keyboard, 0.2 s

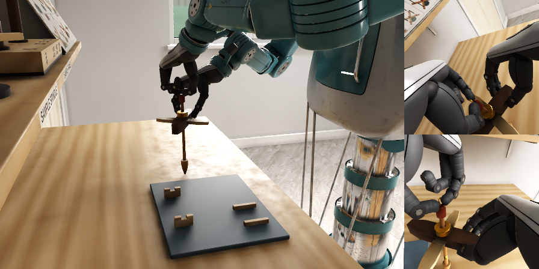R -36 235 855, -17 83 -52, -95 0 32, 19, tips 15 29 124, 23 63 126, 6 63 125. L -50 186 810, 8 99 10, 85 -2 -52, 0, tips 18 -34 106, 19 -55 107, 7 -44 73. Base. Camera 388, 0 33 95, 100 -1 0

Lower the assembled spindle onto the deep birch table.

R> x15 L> f4 x1 middle 0 0 -1
